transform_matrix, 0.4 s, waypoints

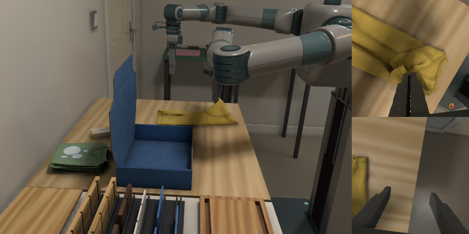R 668 -196 166, 0 0 -100, 0 -100 0, 79. L 470 36 108, 2 -14 -99, -79 -61 7, 3. Base. Camera 581 1382 557, 4 -93 -37, -100 -5 3
right matrix: 1.000 -0.001 -0.001 0.668 -0.001 -1.000 -0.003 -0.196 -0.001 0.003 -1.000 0.166; gripper: 0.079
left matrix: 0.617 -0.786 0.020 0.470 -0.777 -0.614 -0.141 0.036 0.123 0.071 -0.990 0.108; gripper: 0.003
base: 0.000 0.000 0.000

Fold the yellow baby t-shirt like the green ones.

left matrix: 0.546 -0.837 0.028 0.456 -0.812 -0.538 -0.228 0.071 0.206 0.102 -0.973 0.128
